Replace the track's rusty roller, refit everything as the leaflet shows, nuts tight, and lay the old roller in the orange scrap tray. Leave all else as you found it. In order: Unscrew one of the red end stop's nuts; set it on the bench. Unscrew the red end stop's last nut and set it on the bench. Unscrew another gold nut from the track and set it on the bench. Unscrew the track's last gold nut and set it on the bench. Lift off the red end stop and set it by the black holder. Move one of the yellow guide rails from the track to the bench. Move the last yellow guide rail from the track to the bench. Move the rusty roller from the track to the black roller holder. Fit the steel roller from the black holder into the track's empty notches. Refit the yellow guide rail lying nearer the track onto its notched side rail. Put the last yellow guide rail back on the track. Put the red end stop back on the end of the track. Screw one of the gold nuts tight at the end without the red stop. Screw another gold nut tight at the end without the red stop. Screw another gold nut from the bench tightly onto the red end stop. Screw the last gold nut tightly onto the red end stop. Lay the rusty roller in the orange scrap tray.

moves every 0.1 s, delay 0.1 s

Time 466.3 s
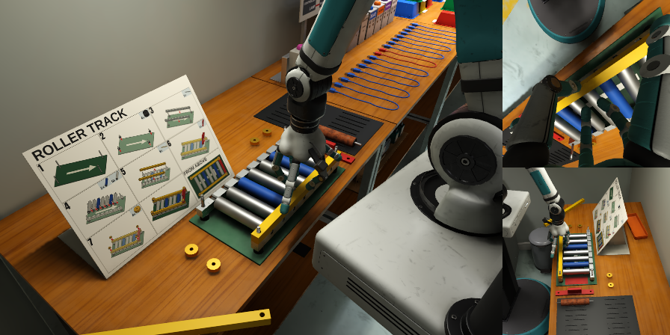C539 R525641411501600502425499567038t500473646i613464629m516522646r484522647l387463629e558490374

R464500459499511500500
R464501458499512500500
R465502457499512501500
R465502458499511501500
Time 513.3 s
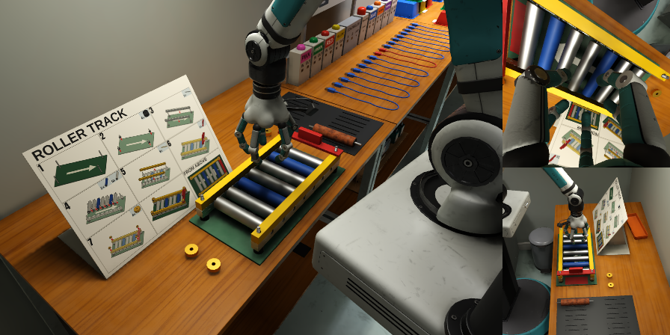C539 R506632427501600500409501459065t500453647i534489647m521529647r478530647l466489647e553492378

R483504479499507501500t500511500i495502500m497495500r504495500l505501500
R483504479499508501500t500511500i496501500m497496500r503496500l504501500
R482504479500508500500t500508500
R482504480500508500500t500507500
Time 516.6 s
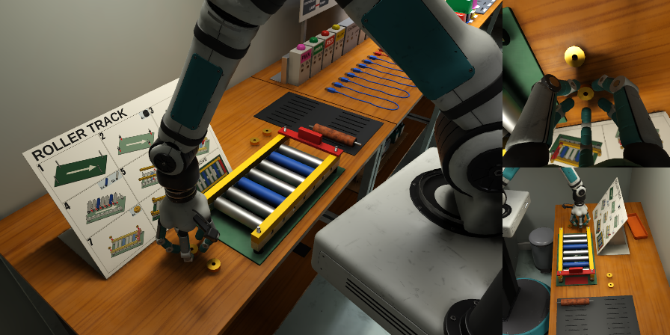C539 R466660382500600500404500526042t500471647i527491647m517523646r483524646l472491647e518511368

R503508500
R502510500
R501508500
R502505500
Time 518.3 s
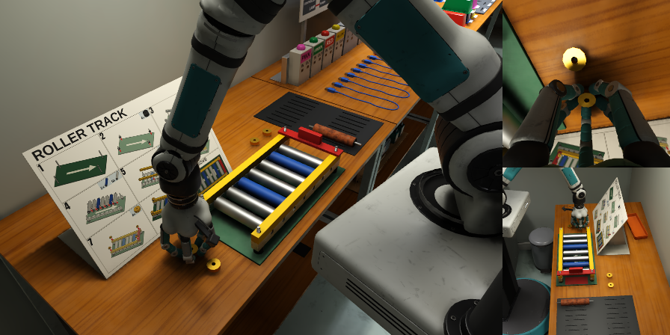C539 R466663382500600500404500526027t500480647i520494647m513518647r487517647l481494647e516513369

R501483500t500511494i484505491m491488492r509488491l516505491
R502484500
R501489500
Rr508489493
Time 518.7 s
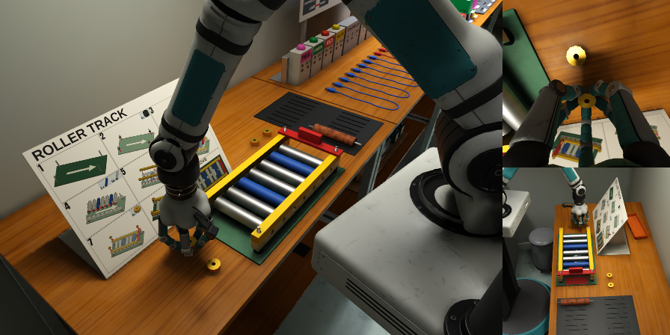C539 R466658382500600500404500526024t500482646i518495646m513517645r488516646l482494646e520509368

Rl514506492
hold
R502498500
R502492500500497500500
R501484500500492500500
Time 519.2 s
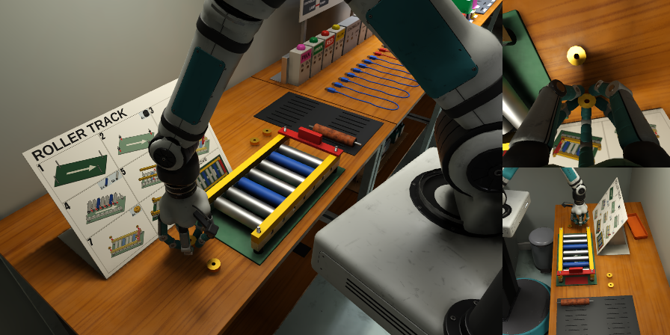C539 R466656382500600500403500525024t500482646i518495646m513517645r488517646l482494646e520508368

R501472501501482500500
R502465504500473500500
R504469510500463500500
R505480516500455500500i484503492
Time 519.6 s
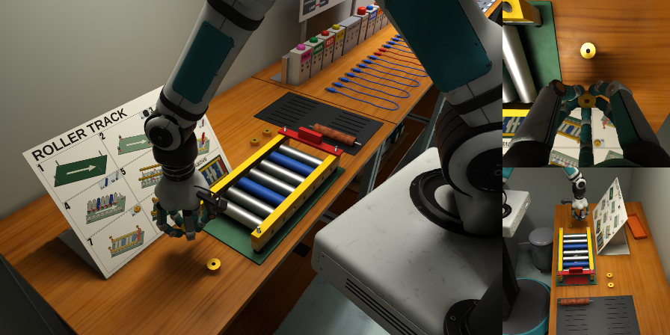C539 R466644384500600500401500487024t500482646i518495646m513517645r488517646l482494646e528502366

R504488519500452500500
R504493519500452500500
R505495520500452500500
R505496520500452500500
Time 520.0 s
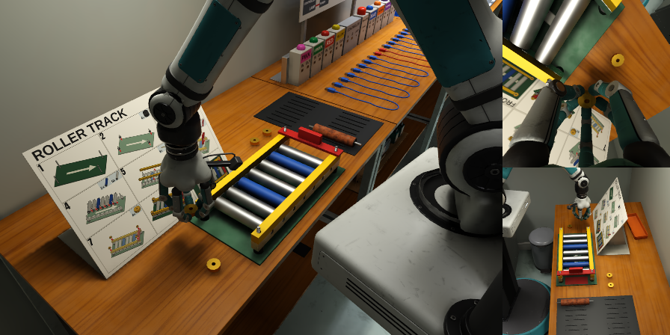C539 R468641393500600499434500425024t500482646i518494646m513517645r488517646l482494646e530501370

R505496520501453500500
R506496519501453500500
R506496519500453500500
R505497519500452500500
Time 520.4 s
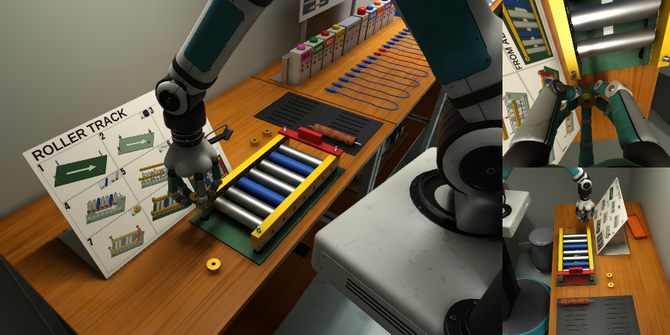C539 R470640401500600500497500400024t500482646i518494646m513517645r488517646l482494646e532501373

R504501517500451500500
R504504515500451500500
R503505511501459501500
R503506506501470501500
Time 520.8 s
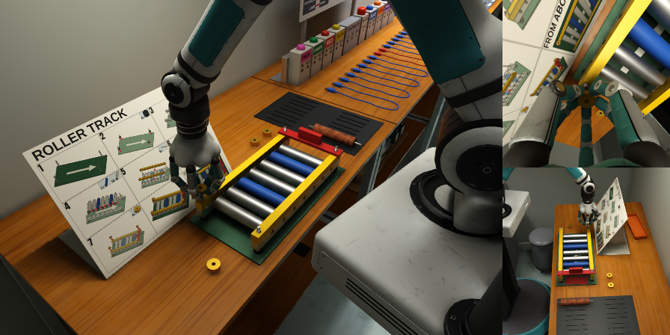C539 R470641408500600500561500421024t500482646i518494646m513517645r488517646l482494646e531502376

R503504502500484500500
R502501500500494500500
hold
hold
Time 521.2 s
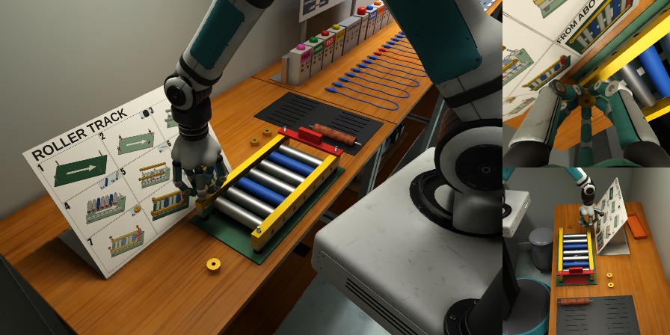C539 R471643408500600500572500431024t500482646i518494646m513517645r488517646l482494646e530503377

R500500500500501500500
R499501501500502500500
R500500501500501500500
R501499500500499500500
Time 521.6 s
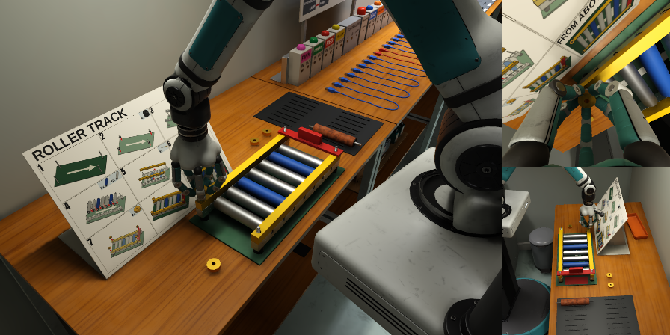C539 R470643408500600500571500430024t500482646i518494646m513517645r488517646l482494646e530504377

hold
Rt500509496r508488493l513506493
hold
hold
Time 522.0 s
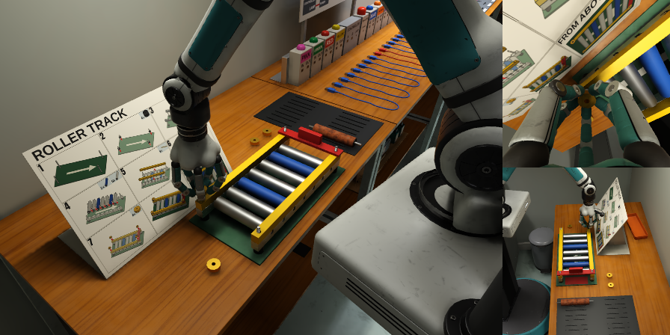C539 R470643408500600500572500430024t500482646i518494646m513517645r488517646l482494646e530504377

R501502500
R502505501
R502506501
R502506500
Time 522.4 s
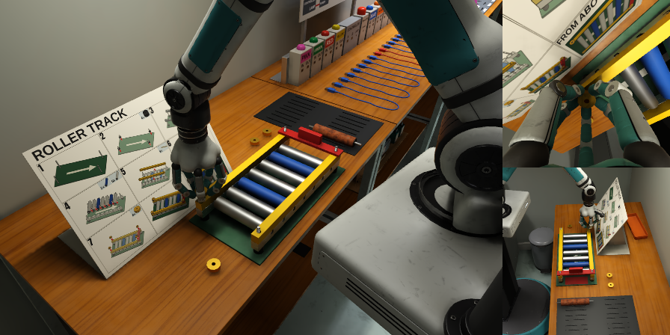C539 R470645409500600500572500430024t500482646i518494646m513517645r488517646l482494646e529505378

R501504500
hold
hold
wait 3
R502498501500522500500
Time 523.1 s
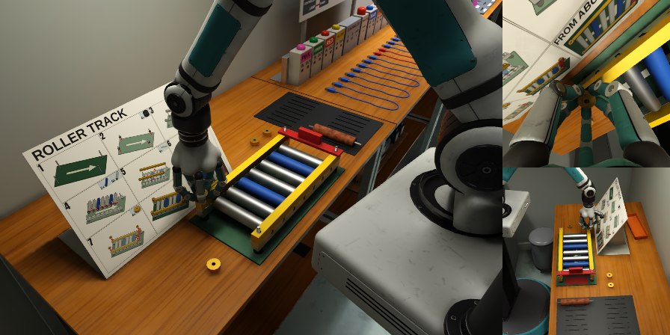C539 R470647408500600500572500430024t500482646i518495646m513517645r488517646l482494646e528505378

R502499501500544500500
R502499501500554501500i485502492m491490493r509487492l514506492
R503498501500555501500
R503499501500555500500
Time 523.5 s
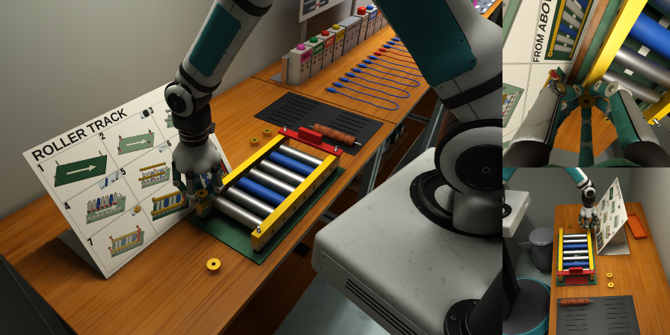C539 R471647409500600500519500402025t500482646i518494646m513517645r488517646l481495646e528505378

R503499500500554499500
R503498500500554500500
R503499500500555500500
R503499500500555500500
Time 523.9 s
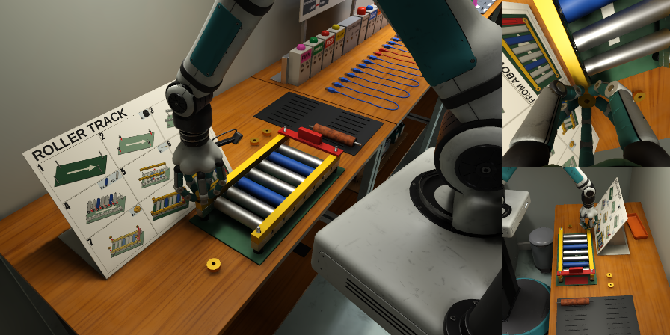C539 R471647408500600500443500418025t500482646i518494646m513518646r488517646l482495646e529505378

R503499499500555500500
R503499499500555500500m490489493l514504492
R503499499500554500500
R503499499500553500500
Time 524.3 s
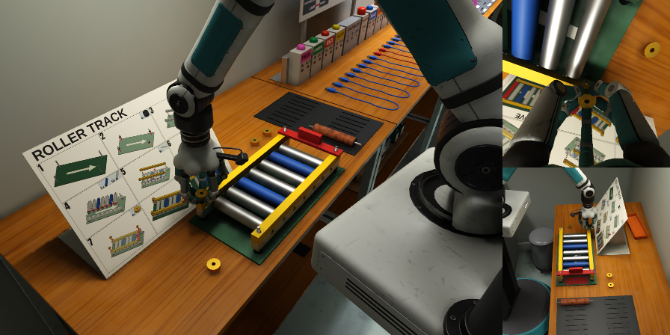C539 R471647408500600500401500484025t500482646i518494646m513518646r488517646l482495646e529505378

R503499499500552500500
R502499499500552500500
R502499498499553500500
R502499498499553500500i485503492l514504493
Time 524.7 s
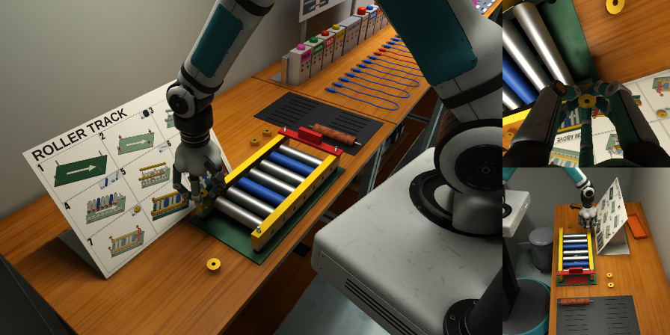C539 R471647408500600500417500556025t500482646i518494646m513518646r488517646l482495646e529505378

R502499499500553500500
R502499499500553500500
R501499499500554500500
R501499499500555500500
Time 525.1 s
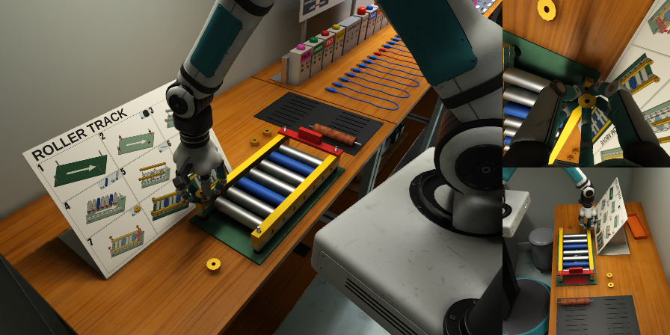C539 R471647408500600500481500598025t500482646i518494646m513518646r488517646l482495646e528505378

R501499499500555500500
R501499499500554500500
R501499500500554500500i486503493r508486491l513505493
R501499500500555500500
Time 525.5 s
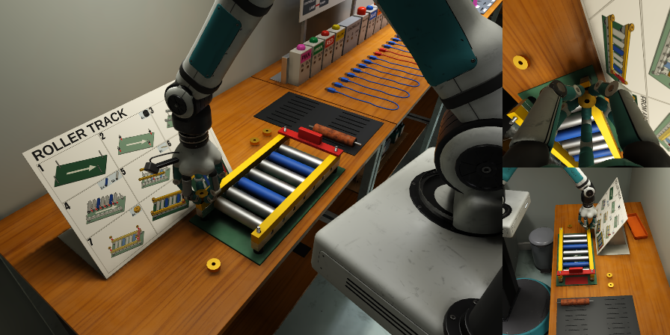C539 R470647408500600500557500582025t500482646i518494646m513518646r488517646l482495646e528505378

R501499500500555500500
R501499500500554500500t500505497i491502496m494494496r505492495l508503496
R501499501500554500500t500501499i498500499m499499499r501499499l501501499
R501499501500549500500t500499500i501500500m500501500r500501500l499500500
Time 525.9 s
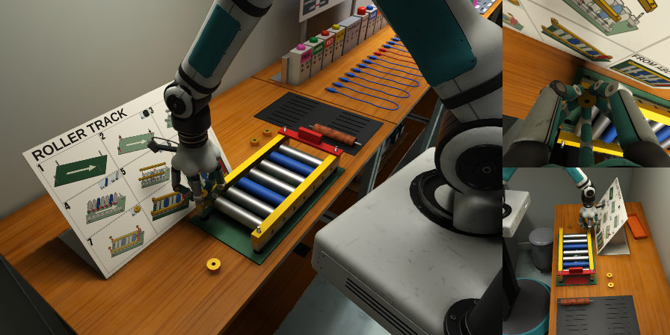C539 R470647408500600500599500516025t500482646i519494647m513518646r488517646l482494646e528505378

R501499500500530500500
R502499500t500499500i501500500m500501500r499500500l500499500
Rt500499500m500501500r499500500l499499500
Rt500496500i504499500m502503500r497503500l496498500
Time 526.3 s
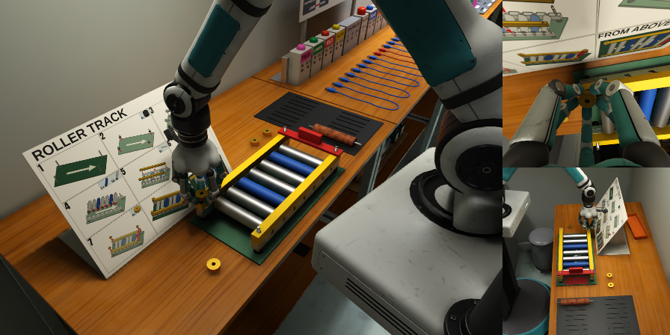C539 R470647408500600500598500479029t500480646i520494647m514519646r487519646l480494647e528505378

Rt500496500
R501499500r498502500
Rt500497500i502499500l498499500
R501499500500486501500
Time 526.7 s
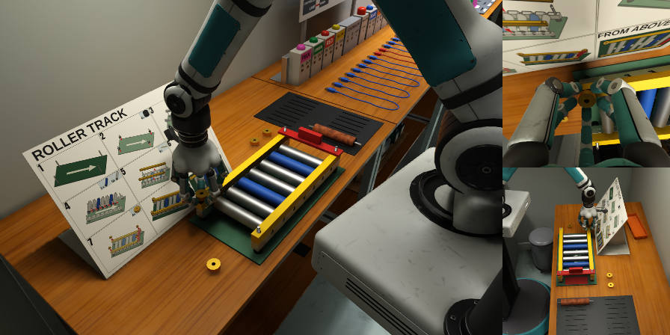C539 R470647408501600500598500479036t500476646i524493647m516522646r485521646l477493647e528505378

R502499500500465501500m499499500
R502499500500451500500l499500500
R501499500500446500500
R501499500500446500500
